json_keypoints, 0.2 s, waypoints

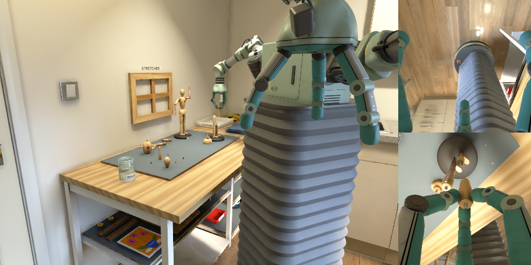R -33 -753 233, 0 1 -100, -73 68 0, 16, tips 0 -15 146, 15 9 146, -13 7 146. L 454 473 407, 0 1 -100, 91 -42 -1, 142, tips 0 82 147, 71 -41 147, -71 -41 147. Base. Camera 722 735 475, -37 -90 -24, -92 38 0
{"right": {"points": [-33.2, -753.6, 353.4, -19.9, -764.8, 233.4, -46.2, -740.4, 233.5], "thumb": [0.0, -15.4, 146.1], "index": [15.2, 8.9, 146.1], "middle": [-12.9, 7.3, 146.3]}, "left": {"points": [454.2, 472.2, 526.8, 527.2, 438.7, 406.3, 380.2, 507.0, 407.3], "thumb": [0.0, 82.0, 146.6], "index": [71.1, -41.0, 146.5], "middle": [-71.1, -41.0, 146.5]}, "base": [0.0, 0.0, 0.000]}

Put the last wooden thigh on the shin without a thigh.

{"right": {"points": [-26.6, -773.3, 321.9, -19.5, -780.4, 201.9, -35.1, -765.9, 202.0], "thumb": [0.0, -5.7, 141.6], "index": [2.7, 1.9, 139.6], "middle": [0.0, 0.0, 139.1]}, "left": {"points": [455.0, 471.6, 526.7, 528.0, 438.0, 406.2, 381.0, 506.4, 407.2]}, "base": [0.0, -0.1, 0.000]}
